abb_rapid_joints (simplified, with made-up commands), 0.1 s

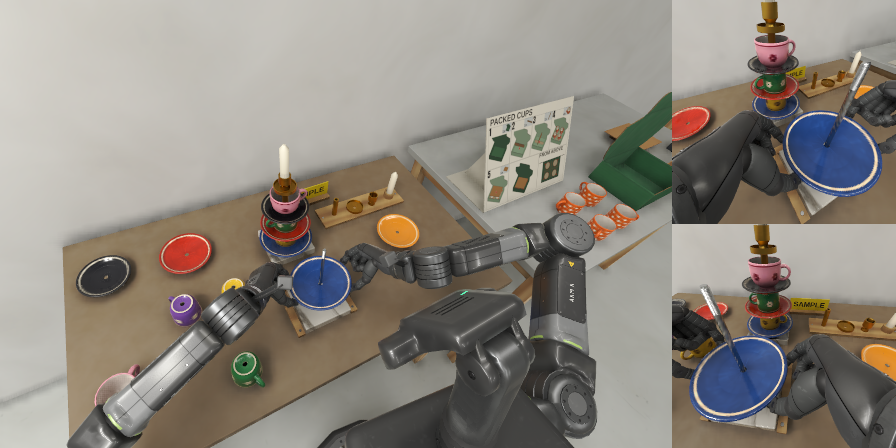R joints 125 42 -96 131 -121 60 -63, 487 -6 103, 2 58 -82, 100 -4 0, 32, tips 15 15 125, 15 79 126, 6 43 75, -10 40 66, -21 39 60. L joints 94 66 -61 131 75 -61 77, 493 133 103, -2 -58 -82, -100 4 0, 32, tips 15 -14 125, 15 -80 125, 6 -44 74, -10 -41 66, -22 -39 59. Torso joints 94. Base. Camera 130 230 786, 58 -30 -76, -35 -93 10
T_ROB_R: MoveAbsJ [125.2,42.2,-95.7,131.4,-121.4,60.1,-63.5], v10, fine, tool0;
T_ROB_R: g_MoveTo 31.7;
T_ROB_R: Set_thumb [15.0,14.6,124.9];
T_ROB_R: Set_index [14.8,79.2,125.5];
T_ROB_R: Set_middle [6.0,43.4,74.6];
T_ROB_R: Set_ring [-10.1,39.8,65.9];
T_ROB_R: Set_little [-21.4,39.1,59.7];
T_ROB_L: MoveAbsJ [94.2,65.7,-60.9,130.9,74.8,-61.0,76.7], v10, fine, tool0;
T_ROB_L: g_MoveTo 32.4;
T_ROB_L: Set_thumb [14.7,-14.2,124.9];
T_ROB_L: Set_index [14.9,-79.8,125.2];
T_ROB_L: Set_middle [6.1,-43.5,74.2];
T_ROB_L: Set_ring [-10.1,-40.5,66.1];
T_ROB_L: Set_little [-21.6,-39.1,59.5];
Set_torso [94.3];
Set_base [0.0,0.0,0.0];

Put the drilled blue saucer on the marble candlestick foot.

T_ROB_R: MoveAbsJ [119.8,41.9,-98.5,132.1,-129.8,59.2,-60.6], v300, fine, tool0;
T_ROB_R: g_MoveTo 31.1;
T_ROB_R: Set_thumb [15.4,14.4,124.5];
T_ROB_R: Set_index [15.2,79.6,125.6];
T_ROB_R: Set_middle [5.9,43.4,74.7];
T_ROB_R: Set_ring [-10.1,39.9,65.5];
T_ROB_R: Set_little [-21.1,38.9,60.3];
T_ROB_L: MoveAbsJ [89.3,66.7,-64.3,131.7,68.4,-56.1,77.6], v200, fine, tool0;
T_ROB_L: g_MoveTo 31.6;
T_ROB_L: Set_thumb [15.6,-14.9,125.2];
T_ROB_L: Set_index [15.0,-79.6,125.1];
T_ROB_L: Set_middle [6.1,-43.5,74.3];
T_ROB_L: Set_ring [-10.1,-40.6,66.2];
T_ROB_L: Set_little [-21.4,-39.1,59.6];
Set_torso [96.8];
Set_base [-0.1,0.0,0.0];
